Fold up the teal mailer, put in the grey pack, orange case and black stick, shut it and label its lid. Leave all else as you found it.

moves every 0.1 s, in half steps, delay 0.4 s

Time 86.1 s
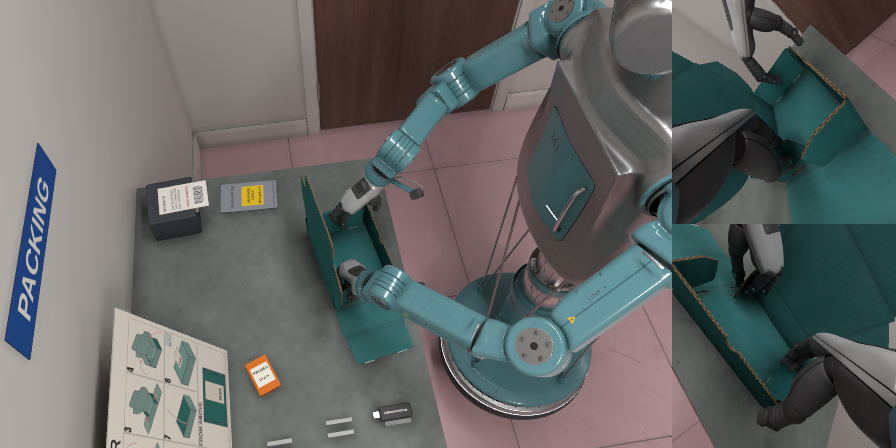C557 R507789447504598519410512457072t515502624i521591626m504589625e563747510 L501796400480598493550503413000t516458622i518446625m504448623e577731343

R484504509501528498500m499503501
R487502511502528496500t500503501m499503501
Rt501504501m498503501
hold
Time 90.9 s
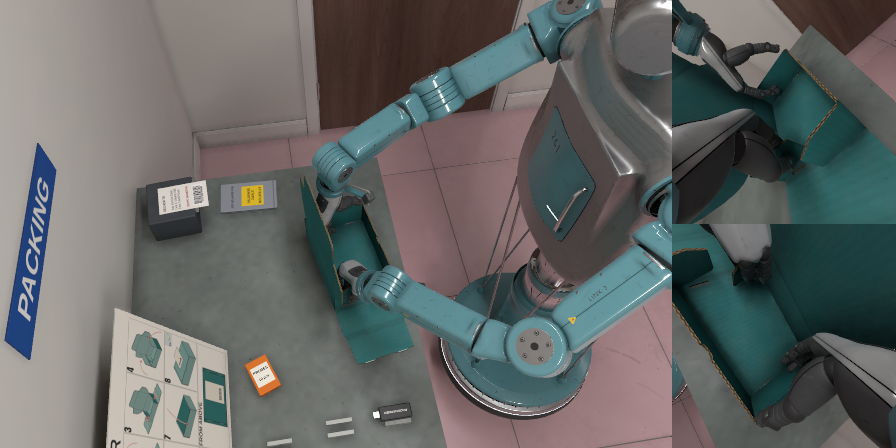C557 R498788446543580541430558459075t515502625i521593626m504590625e548729483 L501797399481598493550503413000t516458622i518446625m504447623e577731343

hold
Rm494505500
R492514514504504502500m495504500
R492520514
R493522512503504504500m495503500
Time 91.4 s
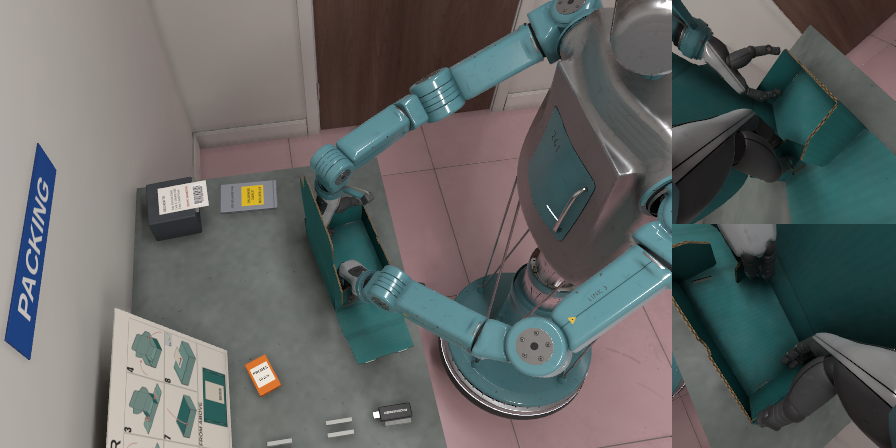C557 R498789446542580543431559457077t515502625i521593626m504595625e547729482 L501797399481598493550503413000t516458622i518446625m504447623e577731343

R493522512t500505500i500498500m499499500
R495520513502504501500t501509501i500497500m500497500
Rt500512501i500496500
R497518514t500514501i500496500m500497500
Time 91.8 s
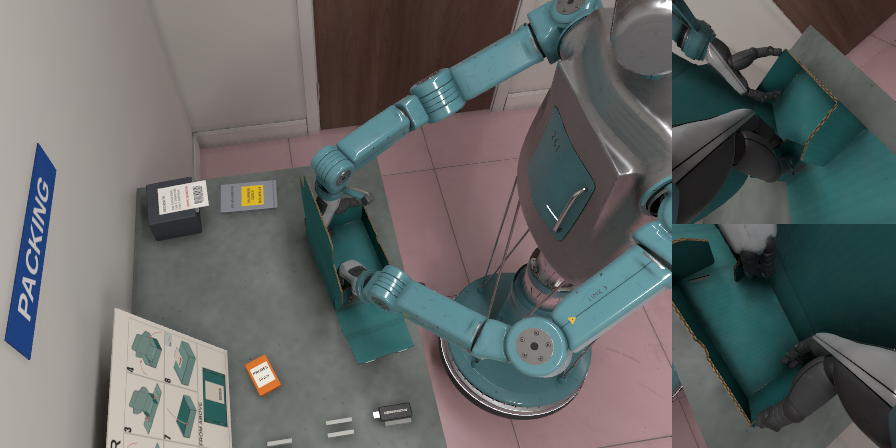C557 R497791446541581542430558457080t515499624i521593626m504596625e548729482 L501797399481598493550503413000t516458622i518446625m504447623e577731343

R498518512502502501500t500515501i500496500m499496500
Rt499516501i500496500m499495500
Rt499511501i500501500m498496501
Rt498510501
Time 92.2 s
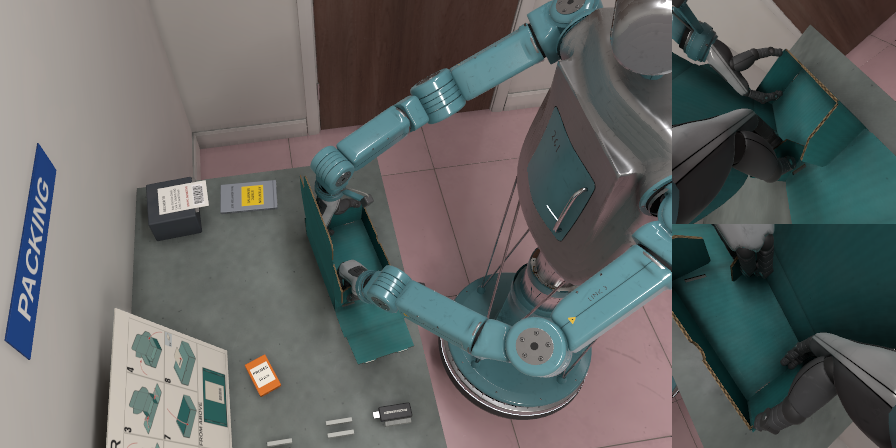C557 R497791446542581542430558458078t516498624i521588626m505594625e548729482 L501797399481598493550503413000t516458622i518446625m504447623e577731343

R496522512t498508501i500503500m498498501
R496528512500500504500t498507501i500502500
R498534512t498507501i500502500
R500536513498502504500i500502500m499501500
Rt499511501i500501500
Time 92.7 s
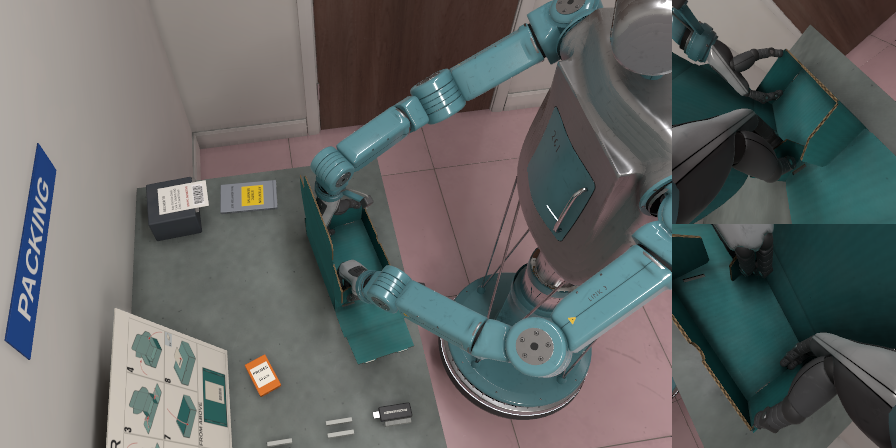C557 R497791446542581542429558459077t517498624i521588626m506592625e548729481 L501797399481598493550503413000t516458622i518446625m504447623e577731343

R500532516498500504500t500515501i500498500m499500500
Rt500516501i500497500
hold
hold
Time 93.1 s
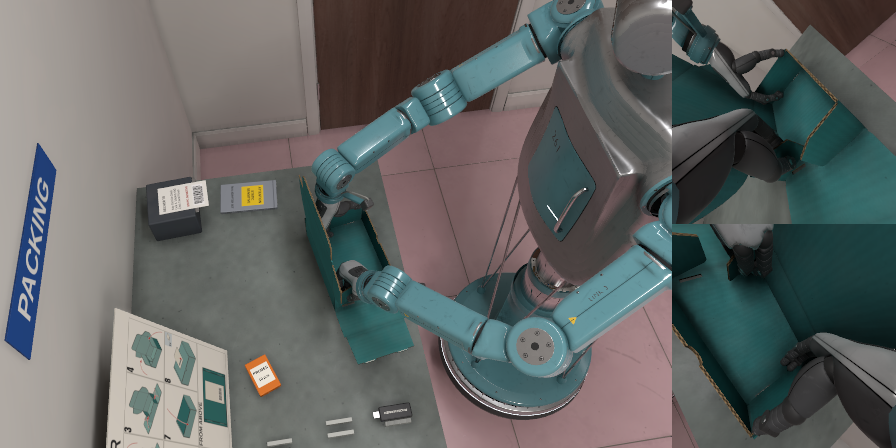C557 R497792445541581541428556460082t516493623i521590626m505590626e548729481 L501797399480598493550504413000t516458622i518446625m504447623e577731343

R498534517494500506500
R498538517493500510500
R499540518492500514500
R499544518491500516500t500515501i500501500
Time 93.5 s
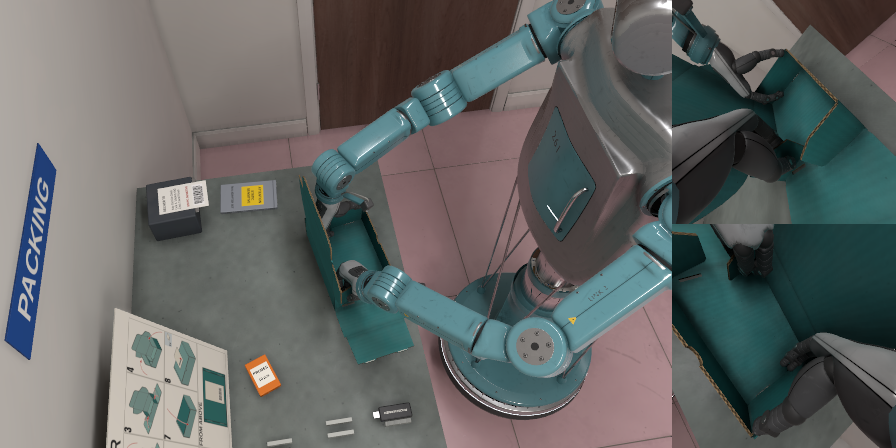C557 R497792445541581542428557460080t516494623i521587626m505591626e548729481 L501797399480598493550504413000t516458622i518446625m504447623e577731343

Rm499502499
Rt501515502
Ri500501500
hold
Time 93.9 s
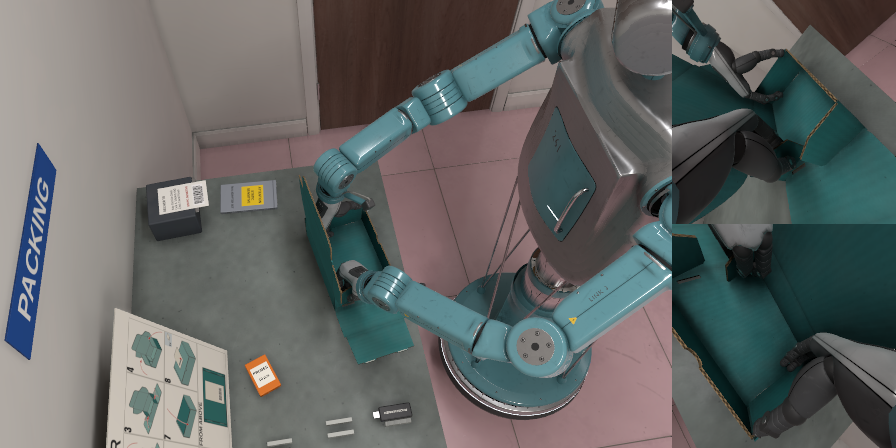C557 R497792445538583540426553459081t514492623i521588626m504588626e549731483 L501797399480598493550504413000t516458622i518446625m504447623e577731343

Rt502517502
Rt502518502i500499500m500503500
Rt502519502
L501526494498500490500
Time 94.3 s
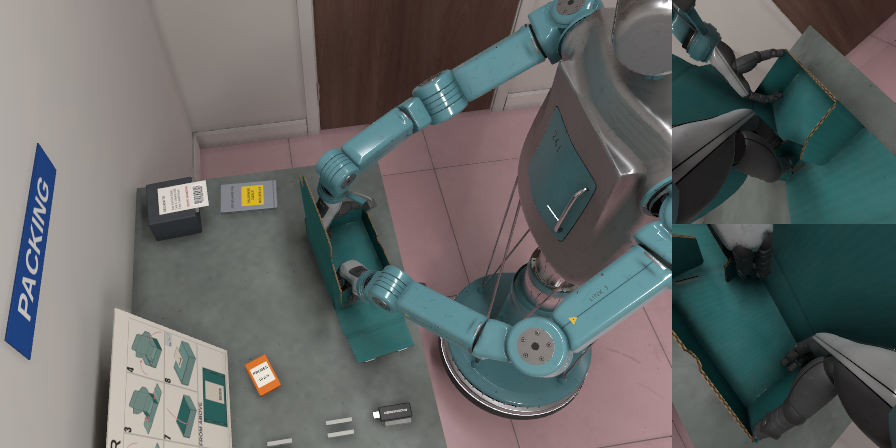C557 R497793445538584540425553460082t513491623i521589626m504587625e549731483 L501797400480598493550504413000t516458622i518446625m504447623e577731343

L498516495502500488500
L495506497503500486500
Rt502518502 L494500499502500488500
L494498499502500492500
Rt501519502
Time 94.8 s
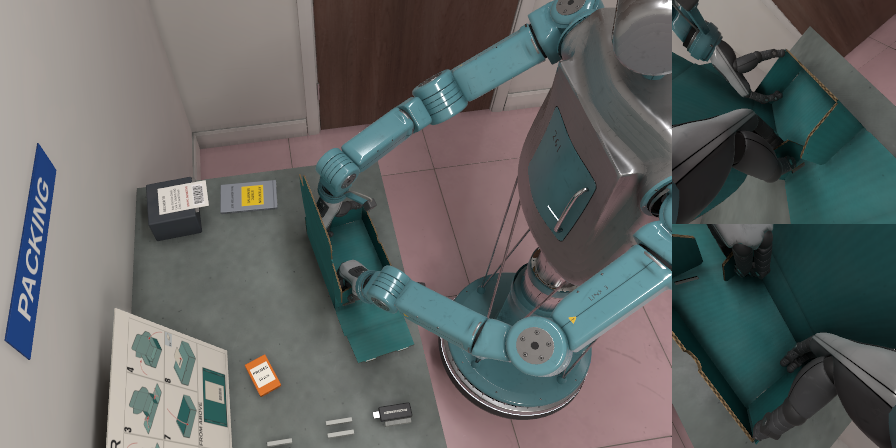C557 R497793445538584540425553460082t513491623i521588626m504587626e549731483 L501796399484599494550503413000t516458622i518446625m504447624e576731343

Rt501520502
L496504500
hold
hold
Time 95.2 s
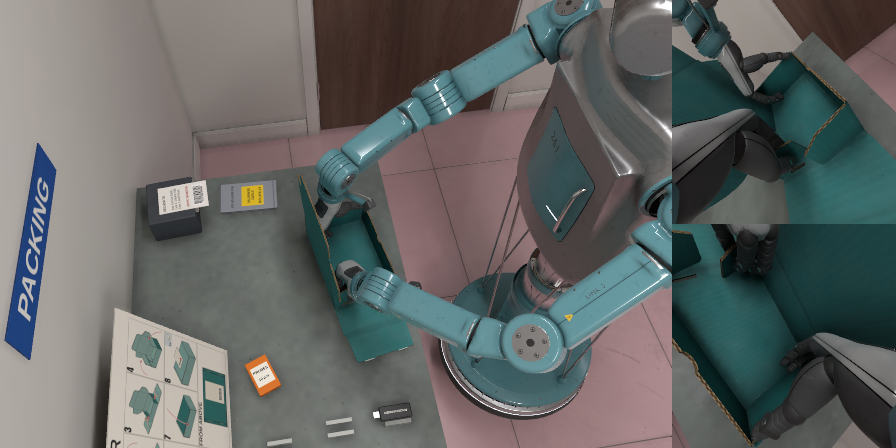C557 R496793446538584539425553460082t514490623i521588626m504587626e549732484 L501795399489599496550502413000t516458623i518446625m504446624e575730344

L500504496497502501500t501486494i502511495m500504498
L505504491495506504500t500497499i501503499m500501500
L508504489494508508500t500501500i499499500m500499500
L507496490492508507500i499499500m500501500
L503456495496506503500t501500499i499499500m500500499
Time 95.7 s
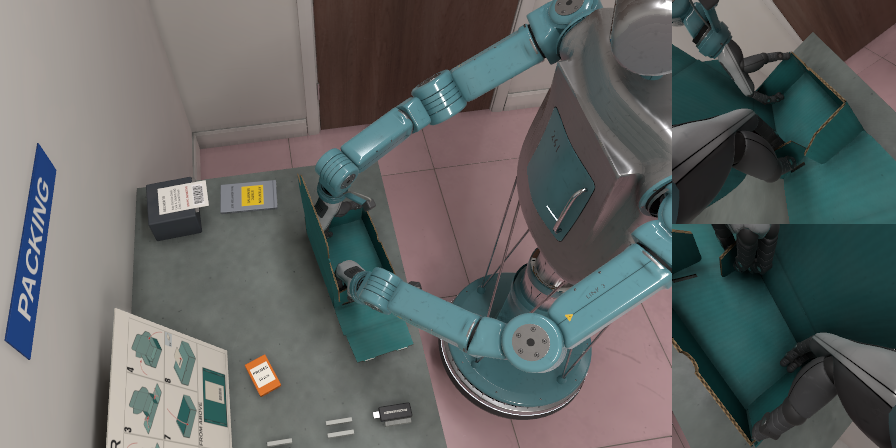C557 R496793446538584539425553460082t514490623i521588626m504588626e549732484 L501795399489599496550502413000t516458623i518446625m504446624e575730344

L499414497500504500500m500501499
L498394492504506500500t501503499i499495500m500498498e496452461
R503530511t505518502 L501404485508508502500t501503500i500495500
R508492506496494498500t505515502i501508500m499503500 L511442472520506504500t501510501i501490500m501495498
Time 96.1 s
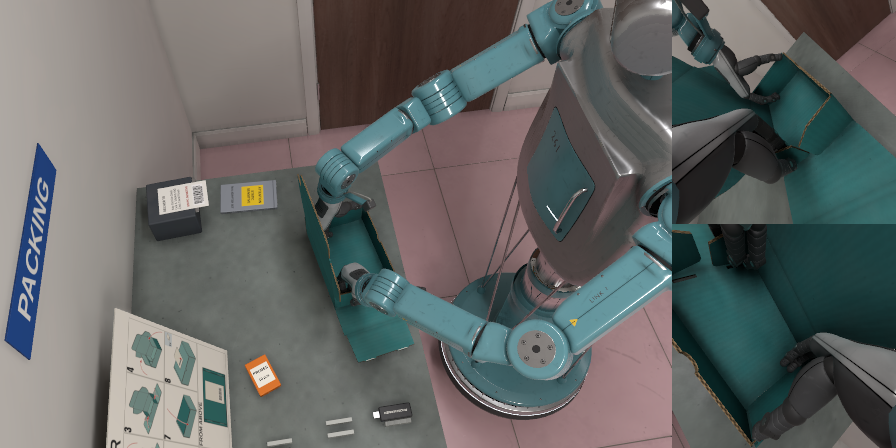C557 R496793446538584539425553459082t513490623i521587626m504588626e549732484 L503794396484598491545499410002t515461623i518445625m504443625e577728339

R511448501496488495500t506511502i501511500m499504500 L519478460532500508500t501507501i502495500m501498498
R506406497489490508500t501499500i500508500m499503500 L527500453538496509500t500510501i502492500m500492501
R505400496483492518500t500498500i500503500m500501500 L529504454538494509500t499504500i502496500m500497501
R504434497482484517500e502500551 L528508456538494509500t499507500i502492500m500493501
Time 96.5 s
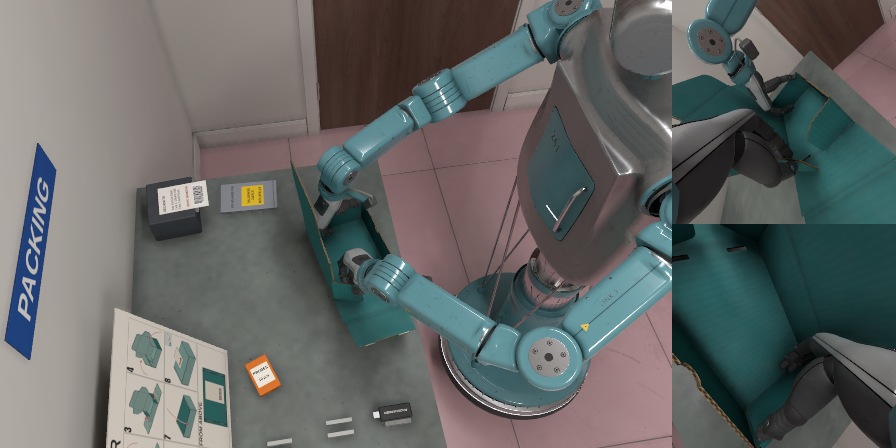C557 R497793447536585538425551457070t515502624i521585626m505590625e550734487 L504773393481598500540507409014t516467623i518439625m504438624e579721330

R501468494484472509500t500502500i500498500m500497500 L525508457538494509500t500502500i501497500m500497500
R500492491486466504500t500503500m500499500 L526510455538494509500t500505500i500494500m500495500
R501500489487464502500t500513500i500493500m500496499 L526510455537494511500t500503500i500497500
R502504492487464502500t500503500i500497500m500497500 L527518453537494511500t500503500i500497500m500497500
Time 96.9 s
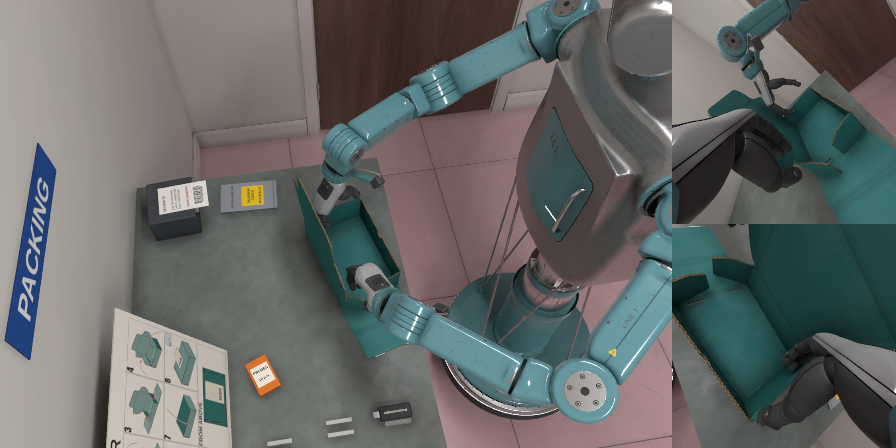C557 R497776446526591533425541448074t515502625i521592626m504592626e549733497 L509772386475594522541531414028t515475624i520432625m504432625e594727321

R502504492487464502500t500507500i500495500m500496500 L527530453537496511500
R502504492487464502500t500498500i500499500 L524560456528496508500
R502504492487464502500t500505500i500496500m500498500 L519584460516498504500
R502504492488464501500t501514498i500491499m500495499 L512578473508500502500
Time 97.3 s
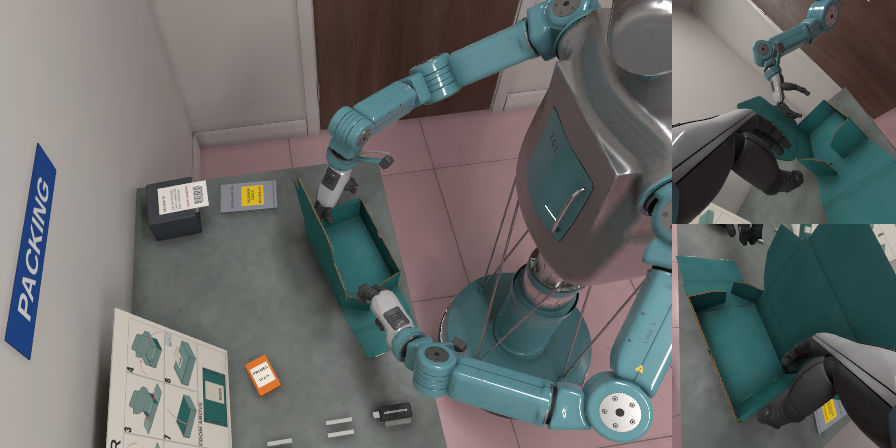C557 R497774444515595529440532427063t515510625i521587626m504589625e550734501 L515773377466582546541557429039t515480624i521426625m504426625e608737321

R502504492488464501500t500501500i500497500m500496500 L508554486502500501500e487512520
R502504492487464502500t500503500i500496500m500496500 L503526495
R501504494487464502500t499495500i500501500m500497500
R501504494487464502500m500498500 L499502502
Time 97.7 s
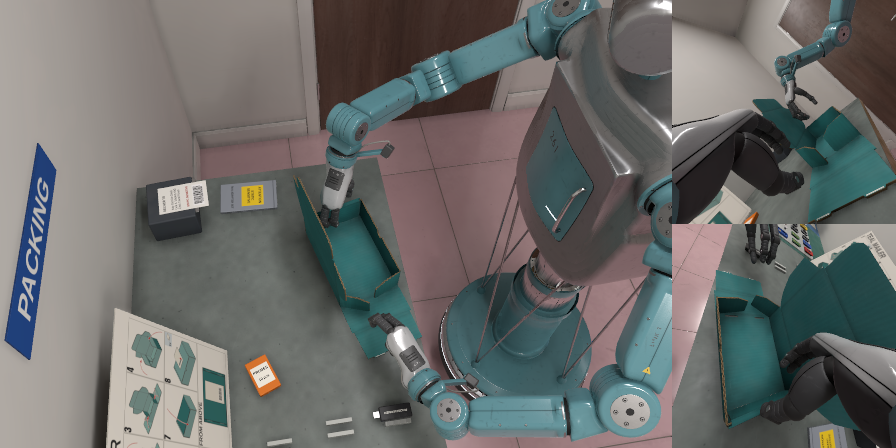C557 R497775442507597523461523411056t515513625i521583626m504585625e550734503 L519786369461571559540570441041t515481624i521425625m504425625e610746329

R500502491487464502500t500499500i500499500m500498500
R500504491487464502500t500503500i500498500m500500501
R500506491489464503500t501510499i500493500m500498500
R502512492489464503500t500502500i500497500m500496500
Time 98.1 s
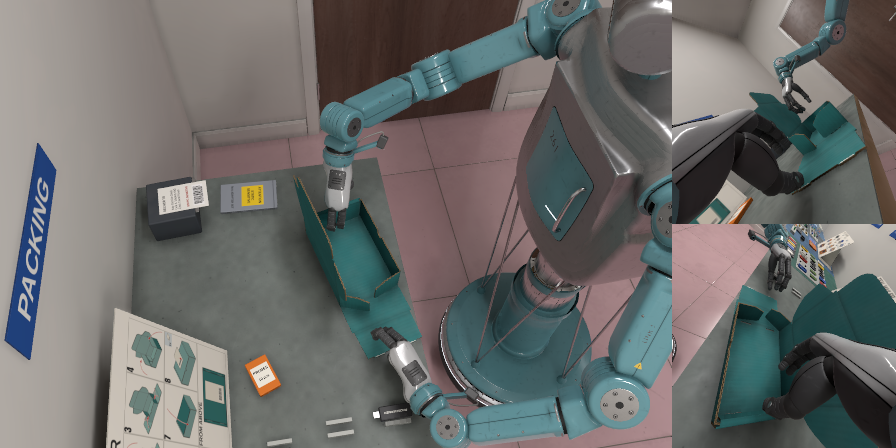C557 R497775440500599515486515402049t515516624i521579625m504580625e550734503 L520791367461571559539571441041t515481624i521425625m504425625e609746330

R503522490490466502500t500507499i500495499m500496499
R503542490493474501500t500498500i500501500m500497500
R501558489495484502500m500499500
R503566490
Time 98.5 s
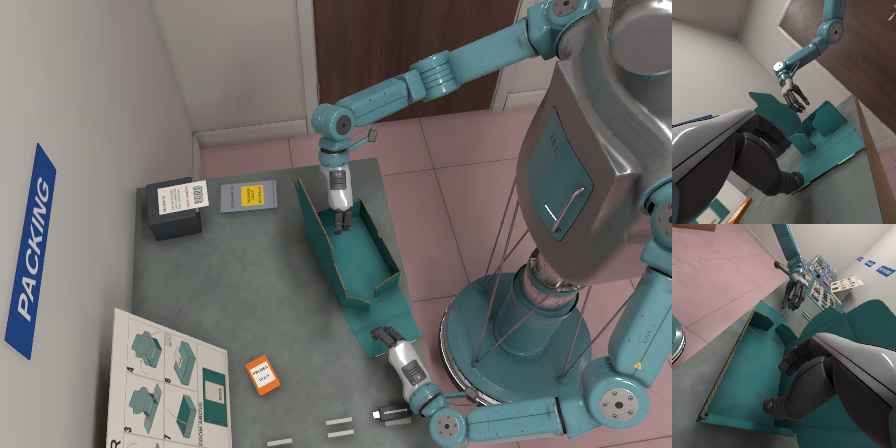C557 R497777438495600504516505401040t516521624i521574625m504578625e549733500 L520791368461571559539570441041t515481624i521425625m504425625e609746330

R503566490
R502562492
R502556492
R502542496
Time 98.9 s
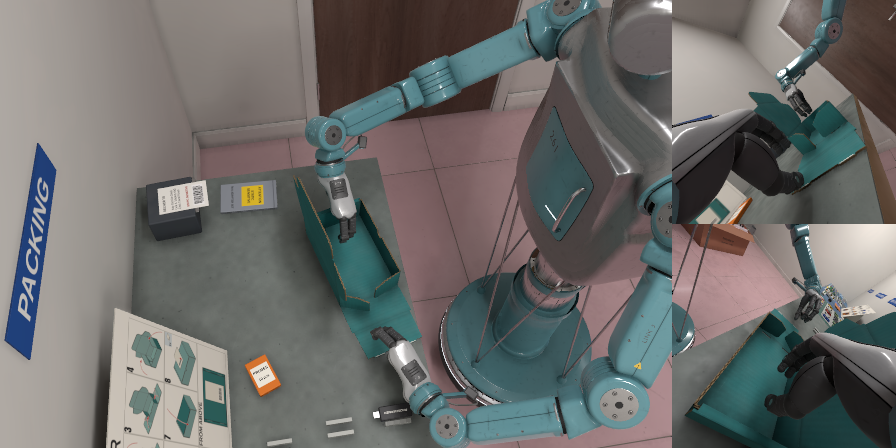C557 R497786436495600499528501404040t515520624i521575625m504575625e549734495 L520791368461571558539570441041t515481624i521425625m504425625e609746330

R501528498
R499518502
L498502499
R500516504t500500501
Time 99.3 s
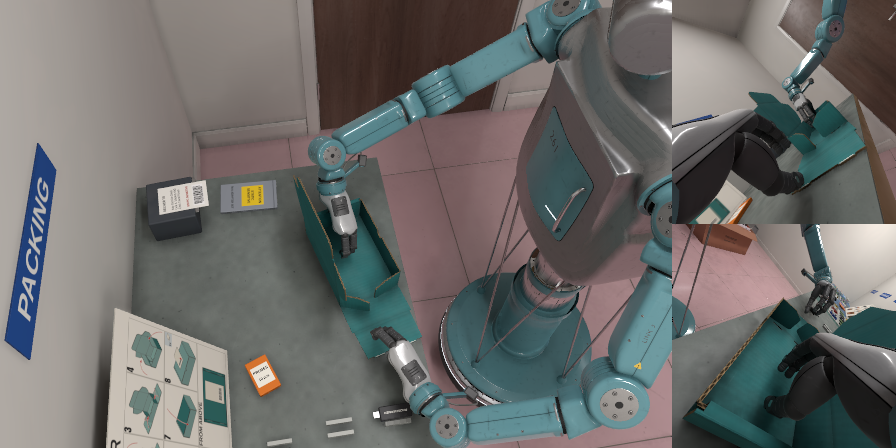C557 R498798434495600499528501404041t515519624i521575625m504575625e550735490 L520791368461571558539570441041t515481624i521425625m504425625e609746330

Rt499500501
Ri500503501
hold
Rt499499500
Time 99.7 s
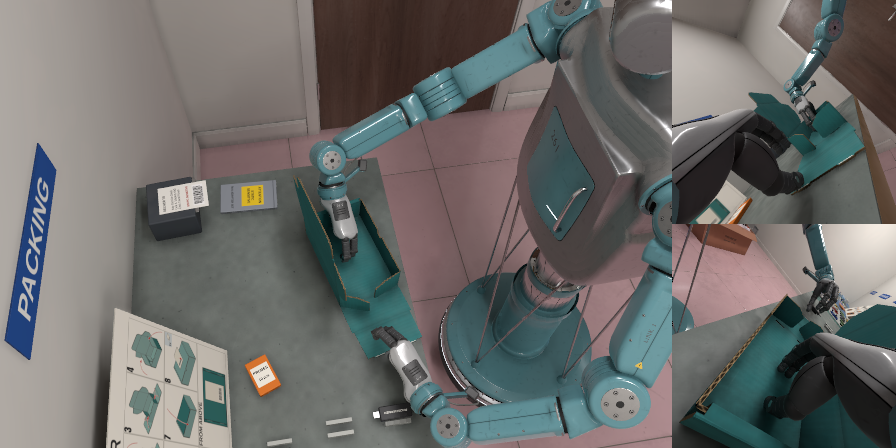C557 R498799433495600498529500404040t516519624i521573625m504575625e550735489 L520791367461571559539570441041t515481624i521425625m504425625e609746330

R500520504i500504501 L483498518
R500522504i499504501 L457492554500504500500
R500524504 L439488581500506500500
Ri499505501 L432486588500506500500
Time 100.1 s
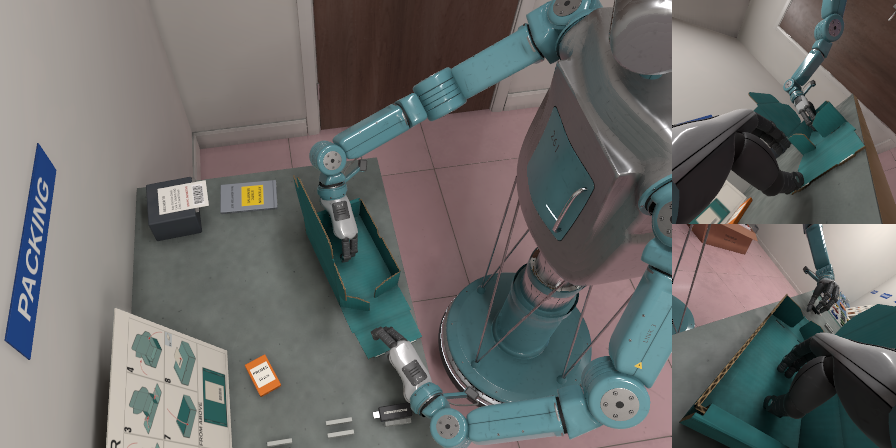C557 R498799433494600498529500404040t516519625i521573625m504575625e550735489 L520791368461571559539570441041t515481624i521425625m504425625e609746330

Rt498499500i499506501 L443488585
L460492578500502500500e464500533
L480496571500500500500
Ri499507502 L495498561500496500500
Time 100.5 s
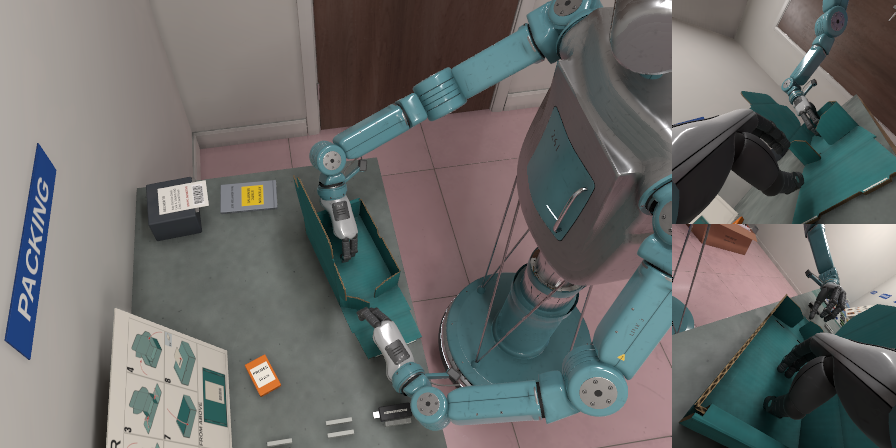C557 R498799433494600498529500404040t516519624i521573625m504575625e550734488 L509789382463571560537571440041t515481624i521425625m504425625e599747338

Rt498499501 L496500554500492500500
Ri499508502 L487502550501490498500
Ri500509501 L474504545501490498500
L464504537500490500500
